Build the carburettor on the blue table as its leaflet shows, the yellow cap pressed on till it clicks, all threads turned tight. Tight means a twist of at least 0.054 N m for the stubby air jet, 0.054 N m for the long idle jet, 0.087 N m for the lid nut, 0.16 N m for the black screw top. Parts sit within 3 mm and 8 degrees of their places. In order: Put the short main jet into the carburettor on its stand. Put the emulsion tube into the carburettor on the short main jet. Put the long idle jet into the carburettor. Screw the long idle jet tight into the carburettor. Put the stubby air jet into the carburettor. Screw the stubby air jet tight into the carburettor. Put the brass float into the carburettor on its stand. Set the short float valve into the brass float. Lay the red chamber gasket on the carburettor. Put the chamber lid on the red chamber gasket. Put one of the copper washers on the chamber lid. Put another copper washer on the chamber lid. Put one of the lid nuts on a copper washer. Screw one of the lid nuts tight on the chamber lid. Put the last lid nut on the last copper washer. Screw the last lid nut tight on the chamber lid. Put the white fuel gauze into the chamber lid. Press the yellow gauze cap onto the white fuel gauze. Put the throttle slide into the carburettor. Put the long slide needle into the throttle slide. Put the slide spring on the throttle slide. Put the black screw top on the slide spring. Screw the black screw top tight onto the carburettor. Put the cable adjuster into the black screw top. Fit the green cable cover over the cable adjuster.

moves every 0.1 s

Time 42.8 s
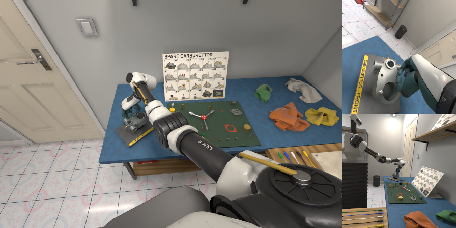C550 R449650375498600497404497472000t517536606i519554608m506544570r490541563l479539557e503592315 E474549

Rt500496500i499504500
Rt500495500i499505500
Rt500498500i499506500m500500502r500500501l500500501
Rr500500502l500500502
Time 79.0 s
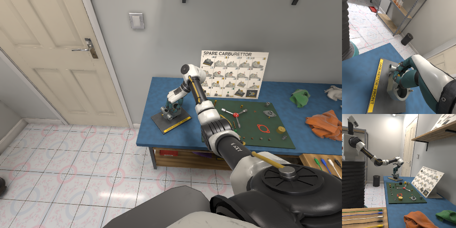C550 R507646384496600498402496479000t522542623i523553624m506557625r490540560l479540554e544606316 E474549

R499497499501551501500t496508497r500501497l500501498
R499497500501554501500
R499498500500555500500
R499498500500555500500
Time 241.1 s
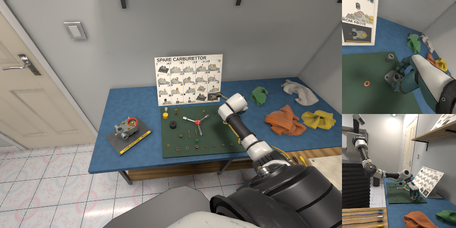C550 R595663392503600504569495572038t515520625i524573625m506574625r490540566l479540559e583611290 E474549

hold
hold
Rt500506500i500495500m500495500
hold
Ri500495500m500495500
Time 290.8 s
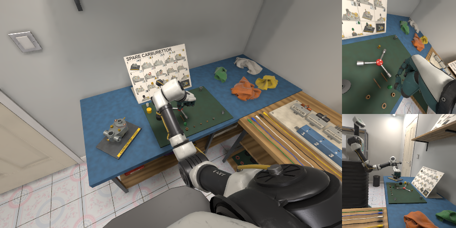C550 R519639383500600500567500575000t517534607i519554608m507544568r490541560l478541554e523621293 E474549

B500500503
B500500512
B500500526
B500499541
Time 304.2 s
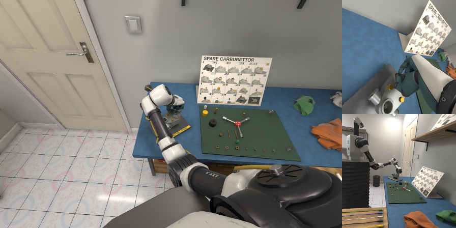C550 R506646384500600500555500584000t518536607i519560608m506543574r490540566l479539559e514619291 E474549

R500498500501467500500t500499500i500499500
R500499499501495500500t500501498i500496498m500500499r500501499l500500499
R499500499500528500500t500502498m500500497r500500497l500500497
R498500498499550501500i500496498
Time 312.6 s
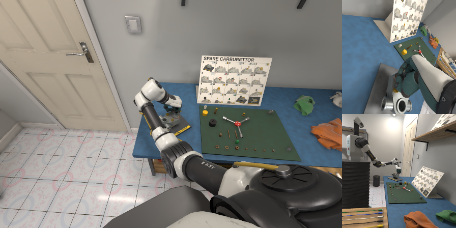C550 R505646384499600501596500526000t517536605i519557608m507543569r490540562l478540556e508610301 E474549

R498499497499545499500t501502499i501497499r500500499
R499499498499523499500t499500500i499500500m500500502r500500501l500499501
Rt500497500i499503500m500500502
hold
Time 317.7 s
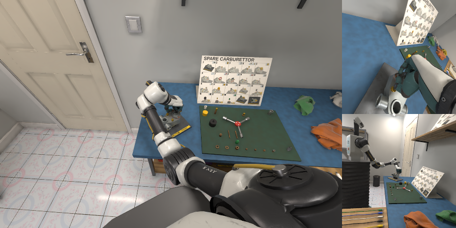C550 R506647384500600500577500564001t517534606i518559608m506543571r490540563l478539557e512617294 E474549

R500498501501447500500i500499500
R500499500501469500500t500498500i500499499
R499499499501498500500t501501498i501497498m500501500r500500499
R499500498500530500500t500502498i501495498m500500498r500500497l500500498
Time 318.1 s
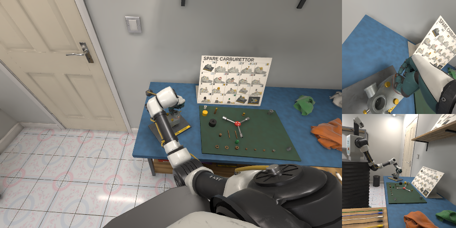C550 R506646384500600501541500591000t518535606i519557608m506543574r490540566l479539559e518622288 E474549

R498499497499552500500m500500497
R497499497499560500500m500500497r500500497l500500497
R497499497500561500500t501503499i501495498m500500497r500500497
R498499497500560500500t501504498i501494497m500500497l501501498
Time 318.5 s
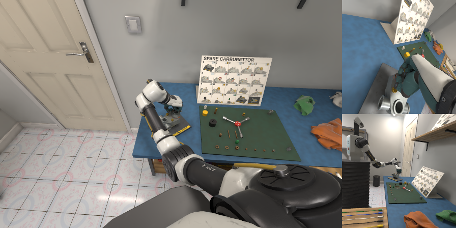C550 R505646384499600501593500537000t517536606i519556608m506543571r490540562l478539556e508612299 E474549

R498499497499554500500t501503499i501495498
R499499498499535499500t500501499i500498499m500500501r500500501l500500501
R499499498499512499500t500499500i500501500m500500502
R500499498500482500500t500497500i500503500
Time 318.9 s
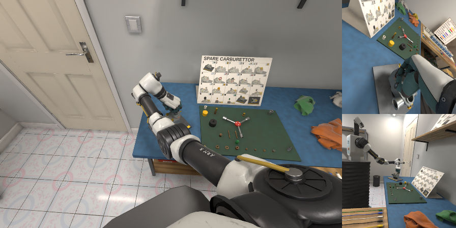C550 R505647383500600500599500488000t517536605i519556608m506543570r490540562l478540556e505600310 E474549

R500499499500459501500
R501499499500447500500t500499500
R502498500501442499500t500500501i499499500m500500503r500500502l501500502
R501498500501440499500t501504501i500495500m500500504r500500504l501499503
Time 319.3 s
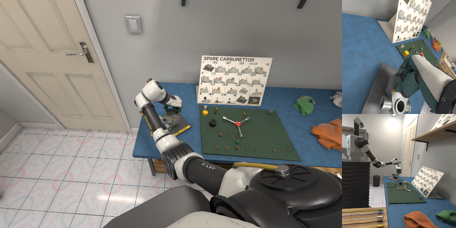C550 R505647384499600500586501551002t517534606i519559608m506543571r490540563l478539557e510615296 E474549

R501498500501438499500t500504501
R500498500501453500500t500504500i500500499l500500501
R499499499501477500500t500498500i500499499
R499500499500509500500t501501498i501496497m500500499r500501499
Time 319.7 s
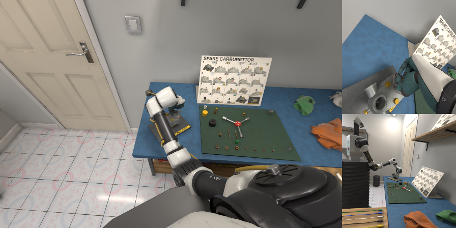C550 R505646384500600500538500592000t517536607i518558608m506543574r490540566l479539559e518623288 E474549

R499500498500539500500i501495498m500500497r500500497l500500498
R498499497500556500500t500503498
R497499497500560500500m500500497r500500497l501500497
R497499497499560500500i500495498m500500497r500500497
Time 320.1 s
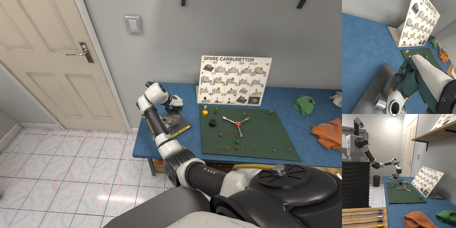C550 R506647384500600501586500551000t517536605i519557607m506543571r490540563l479539557e510615296 E474549

R498499497499559500500t501503499i501494498m500500497l501501498
R498499497500550500500t501502500i501496499m500500499r500500499l500500499
R499499497500530499500t500501500i500499500m500500501r500500501l500500501
Rt500498500i500502500m500500502
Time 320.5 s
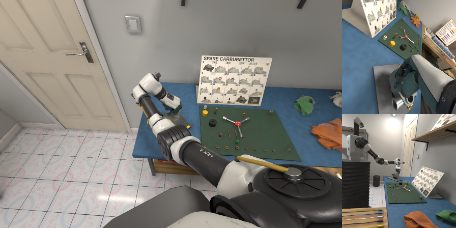C550 R505647383500600501599500488000t517536606i519556608m506543569r490540562l479539556e505601310 E474549

R500499498499502500500t500497500i500503500
hold
Rt500499500
Ri499502500m500500502r500500502l500500501
Rt500500501l500500502
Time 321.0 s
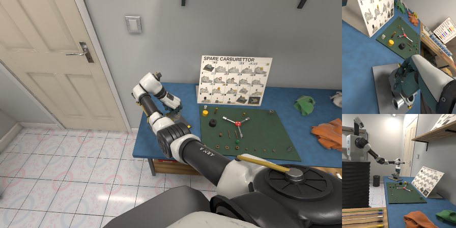C550 R505647383500600500599500486003t517533605i518560608m506543572r490540564l479539557e505600310 E474549

Rm500500503r500500502
Rr500500502l500500502
hold
R499498498500499500500
R500498499500483500500
R500499500501462500500
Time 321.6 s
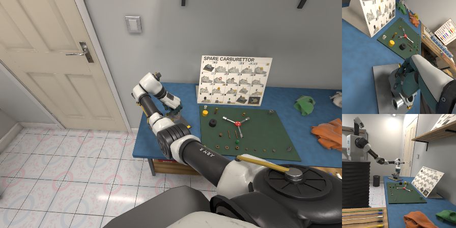C550 R505647383500600500600500494004t517533607i518561608m507543574r490540566l478539560e505602308 E474549

R501499499501448500500
R501498499501443500500
R501498500501441500500t500505500i500495500
R501499501501439499500
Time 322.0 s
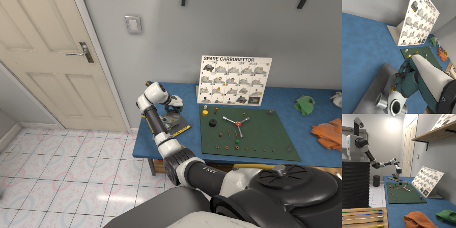C550 R505647384499600500575501566003t517534607i518560608m507543574r490540566l478539560e512617293 E474549

R501498501501449499500i501495500
R500498500501471500500t500497499i500499499
R499499499500502500500t501501498i501497498m500500499r500500499l500500499
R498500498500533500500m500500497r500500498l501500498
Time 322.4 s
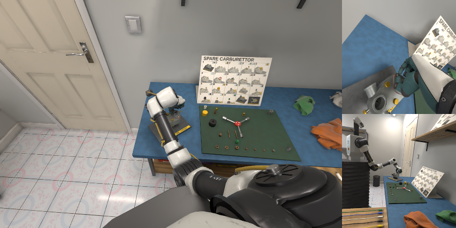C550 R506647384500600500542500591000t517535606i519557607m507543574r490540566l478539559e517622288 E474549

R497499497500553500500i500497499r500500497l501500497
R497499497500560500500t500502499m500500497r500500497
R498499497500560500500t500503499i501495498m500500497l500500498
R498499497500560500500m500500497r500501498l500500498
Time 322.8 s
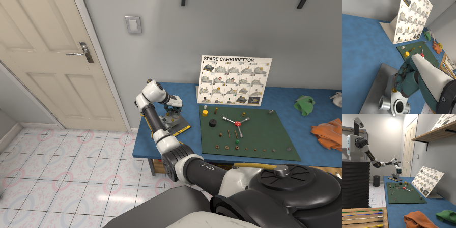C550 R505647384500600501593500536000t518536605i518557608m507543570r490540563l479539556e508612299 E474549

R498499497499554500500i501496498r500500499
R499499498499533500500t500501500i500499500m500500501r500500501l500500501
R500499498499509500500t500499500i499501500m500500502
R500499498500479500500t500497500i499503500
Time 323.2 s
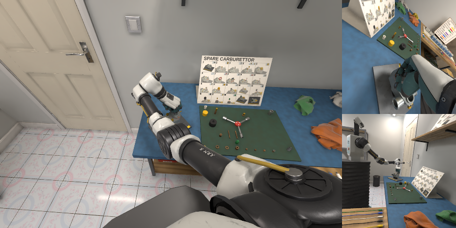C550 R505647383500600500599500488000t517536605i519557608m507543569r491540563l479539556e505601310 E474549

R501499499500458500500
R501499499500446500500t500499500
R502498500501441499500t500501501i500498500m500500504r499500503l500500503
R501498500501440499500t500504501i501495500
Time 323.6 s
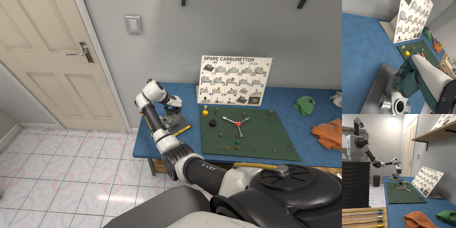C550 R505647384499600500584501554002t517534606i518559608m507543571r490540564l479539557e510615296 E474549

R501498501501439500500t500504501
R500498501501455500500t500504500i500501500
Rt500499499i500499499
R499499498500513500500t500502497i500496497m500500499r500500499l501500499
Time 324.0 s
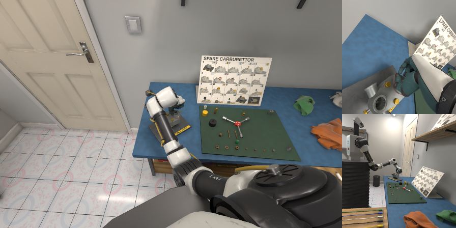C550 R505647384500600500538500592000t518536607i519558608m507543574r490540566l478539560e518622288 E474549

R499500498500541500500t500502498m500500497r500500497l501500497
R498499498500557500500i501496499
R497499497500561500500t501503499i501496499m500500497r500500497
R497499497500560500500t501504498i501495498m500500497r500500497l500500498
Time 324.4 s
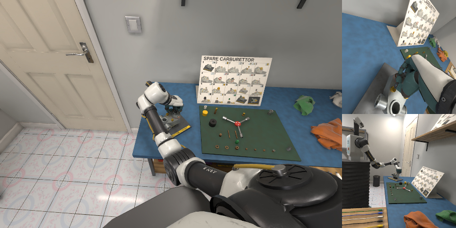C550 R506647384499600500587500549000t517536605i519557608m507543571r490540563l479539557e510614297 E474549

R497499498500559500500t501505498m500500497l500500498
R498499498499547500500t500503499i500497499m500500499r500500499l500500499
R499499498499527500500t500500501i500499500m500500502r500500501l500500501
R500499498499500500500t500498500i500502500r500500502
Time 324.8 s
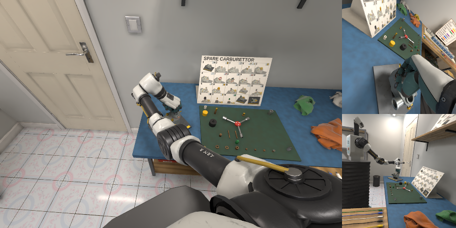C550 R505647383500600500599500488000t517536606i519557608m507543569r490540561l478539555e505600310 E474549

R500499499500472500500t500497500i500503500
R501499499500453500500
R501498499501444500500t500499500
R502498499501441499500t500504501i500495500m499500503r500501503l501500503
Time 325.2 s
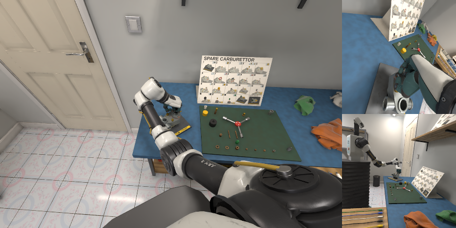C550 R505647383499600500591501541003t517534605i519560608m507544571r490540563l478539557e509613298 E474549

R501499500501439499500t501504501i500495500
R501499501501442499500i499500500
R499498500501462500500t500498500i500499499r500500501
R499499499501489500500t500501498i501496498
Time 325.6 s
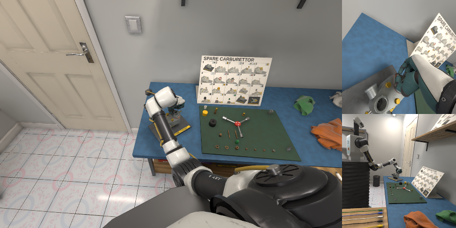C550 R506647384500600500540500592000t518536607i518558608m506543574r490540566l479539559e518622288 E474549

R499499499500522501500t500502498i501495498m500500498r500500497l500500498
R498500498499547501500m500500497
R497499497499559500500l500500497
R497499496500560499500t501504499i501496498m500500497r500500497
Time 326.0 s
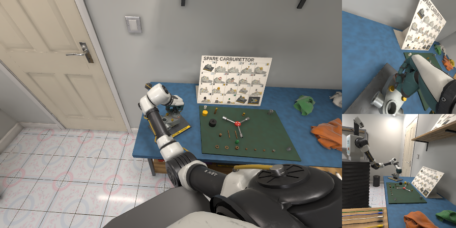C550 R506647384499600500579501561000t517536605i519557608m506543571r490540563l479540557e511617294 E474549

R498499497500560499500i501495498m500500497l501501498
R498499497500558500500
R499499497499542500500t500502499i500497499m501500500r500501500l500500499
R499499498499520500500t500499500i500501500m500500502r500500502l500499501
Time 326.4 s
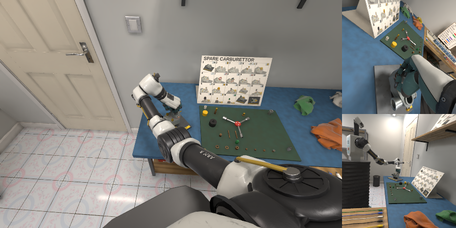C550 R505647383500600501600500491000t517536606i519557608m506543568r490541561l479540555e505601309 E474549

R500499498499490500500t500497500i500503500
R500499499500465500500
R501499498501449500500t500499500i499503500
R501498499501443500500m500500502r500500501l500500501
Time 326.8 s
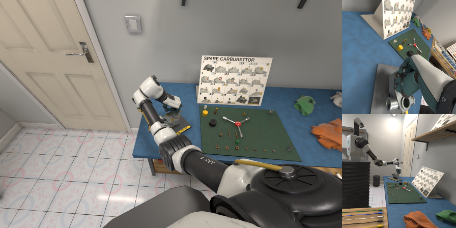C550 R505647383499600500596501527003t517534606i519560608m506543570r490540563l479539556e508610301 E474549

R501499500501440499500t500504501i500495500m500500504r500500503l500500503
R501498501501440499500t500504501i500495500
R501498501501447499500i500497500
R500498500501469500500t500498500
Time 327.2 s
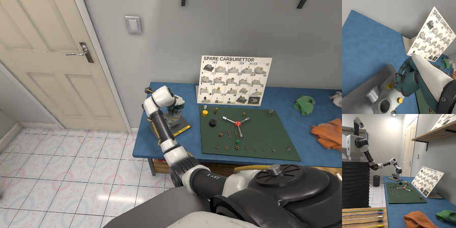C550 R506647384500600500547500588000t517537607i518558608m506543574r490540566l478539559e517622289 E474549

R499499499500498500500t501501498i501497498
R499500498499531500500t501502498i501496498m500500497r500500498l501500498
R498500498500552500500i501496498r500500497
R497499497500560500500m500500497l501500497
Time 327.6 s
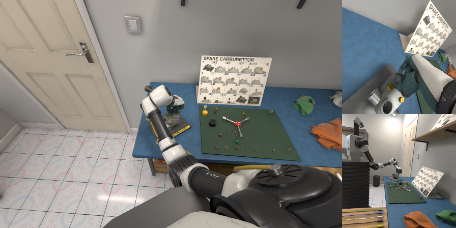C550 R506647384500600500570500572000t517536605i519557608m506543572r490540564l479539558e513619292 E474549

R497499497500560500500m500500497r500500497
R498499498500559500500i500495498l500501498
R498499498499555500500i500496498
R499499498499536500500t500501500i500499500m500500501r500500501l500500501
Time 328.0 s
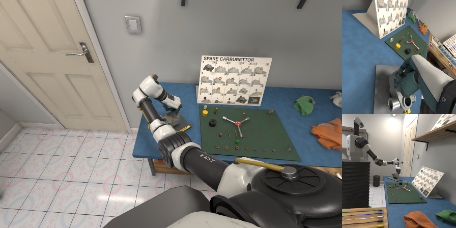C550 R505647383500600501600500499000t517536605i518557608m506543569r490540561l479540555e506603307 E474549

Rt500499500i500501500m500500502
R500499498500503500500t500497500i500503500
hold
R500498498t500498500
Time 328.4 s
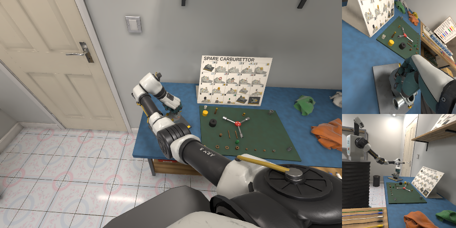C550 R505647383500600501599500486002t517534605i519559608m506543571r490540563l479540557e505600310 E474549

Rt500500501i500502500m500500502r500500502l500500501
Rt500500501l500500502
Rm500500502r500500502
Rm500500502r500500502
Rl500500501
hold
R500498499500489500500
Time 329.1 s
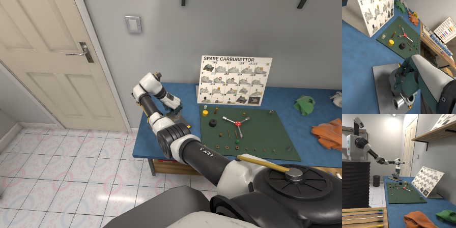C550 R505647383500600500599500486003t517534606i519561608m506543574r490540566l478539559e505600310 E474549

R500498499500468500500
R501499499500452500500
R501498499501444500500t500499500
R502498500501441499500t500504500i500495500
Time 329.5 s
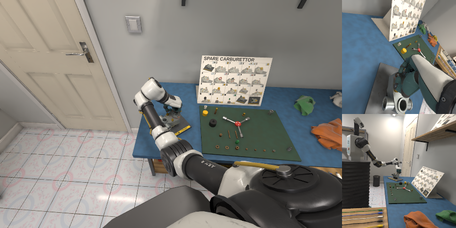C550 R505647383499600500591501542003t517533606i519561608m506543574r490540566l478539559e509613298 E474549

R501498501501438499500
R501498501501443499500i500495500
R500498500501465500500i500501500
R499499499501492500500t500499499i500498499
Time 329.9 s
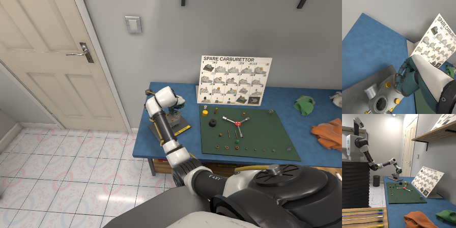C550 R506646384500600500540500592000t517537607i518557608m506543574r490540566l478539559e518622288 E474549

R498500499500525501500t501501498i501496498m500500498r500500498l501500498
R498500498500548501500m500500497r500500497
R498499498500559500500t501502499m500500497l500500497
R498499497499561500500t500504499i500496499m500500497r500500497
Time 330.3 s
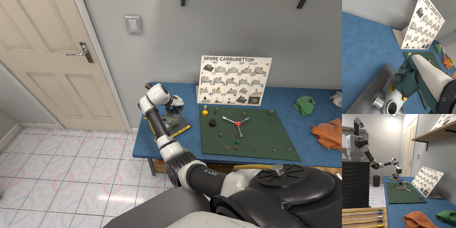C550 R506647384499600500581500559000t518536605i519557607m506543571r490540564l479539557e511616295 E474549

R498499497499559500500i500495498m500500497r500500497l500500498
R498499498499557500500i501495498
R499499497500539499500t500501499i500498499m500500501r500500501
Rt500499500i500501500l500500501
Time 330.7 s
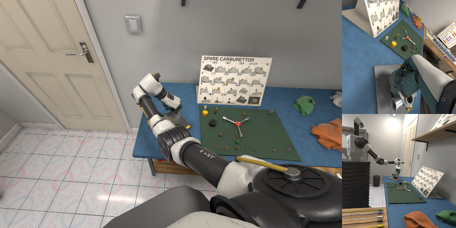C550 R505647383500600501600500490000t517536606i519557608m506543569r491540561l479539555e505601309 E474549

R500499498499488500500t501497500i500503500
R500499499499463500500t500497500i500503500
R501499499500448500500t500499500i500503500m500500501r500500501l500500501
R501498499501443500500m500500502r500500502l500500502
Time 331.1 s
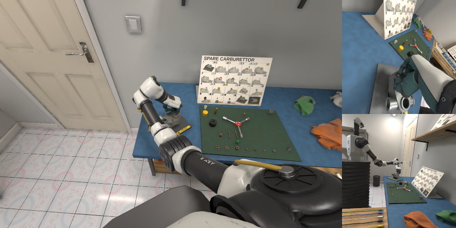C550 R505647383499600500596501529003t517533606i519559608m506543571r491540563l478539557e508610301 E474549

R501498500501441500500t500504501i500495500m500500504r500500503l500500503
R501498501501439500500t500504501i500495500
R501498501501449499500t500504501i500495500
R499498500501472499500t500498500i500499500
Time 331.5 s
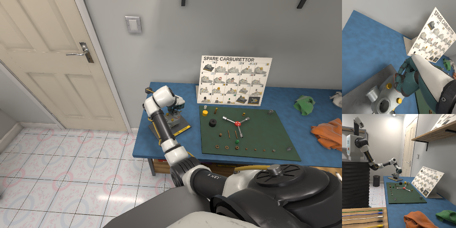C550 R506647384500600500546500589000t518536607i518557608m506543574r491540566l478539559e517622289 E474549

R499499499500501500500t500501498i500497498m500500499
R499500498500533501500t500502497i501496497m500500497r500500498l501500498
R498500497500553501500i501496498r500500497
R497499497500560500500t501503499m500500497l501500497
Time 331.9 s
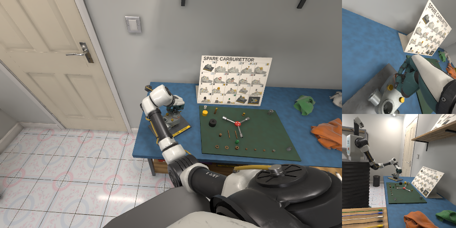C550 R506647384499600500571501571000t517536605i519556607m507543572r491540564l479539558e513618292 E474549

R497499497500560500500t501504499i501495498m500500497r500500497
R497499498499559499500t501505499m500500497r500500497l500500498
R498499498499553499500t501503499i501496498r500500498
R499499498499534499500t500501500i500499500m500500501r500500501l500500501
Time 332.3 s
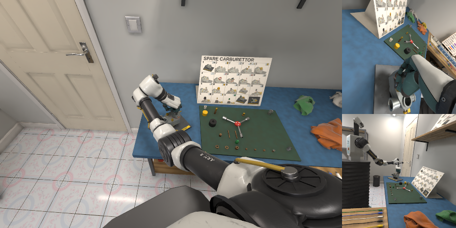C550 R505647383500600500600500498000t517536606i519557608m507543569r491540561l479540556e505603308 E474549

R500499498500509500500t500498500i500501500m500500502
R500499499500480501500t500497500i499503500
R501499499500458500500r500500501
R501498499500446500500t500499500i500502500
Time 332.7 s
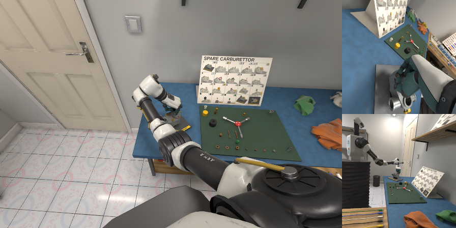C550 R505647383499600500599501515002t517534606i518559608m507543571r491540563l479540557e507607303 E474549

R501498499501442500500t500501501i500498500m500500504r499500503l500499503
R501498500501439499500t500504501i500495500
R501499501501439499500i500498500l500500502
R500498501501455499500t501504500i500501500
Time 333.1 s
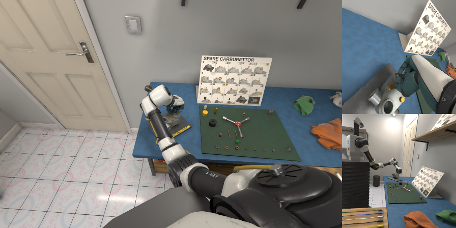C550 R506647384500600500555500583000t517536607i518557608m507543574r490540566l479539560e515621290 E474549

Rt500499499i500499499
R499500499500512501500t501502498i501495498m500500499r500501499l500500499
R499500498500541501500m500500497r500501498l500500498
R498499497500557500500r500500497l501500497
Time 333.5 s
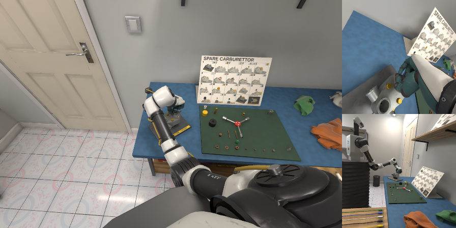C550 R506647384499600500560500580000t517536606i519557608m507543573r490541565l478539559e514620290 E474549

R497499497500560500500t501503498m500500497r500500497
R497500497499560500500t501504498i501495498m500500497r500500497l501501498
R498500497499559500500m500500497r500500497l500500498
R498499497499548499500t500502499i500497499m500500499r500500499l500500499
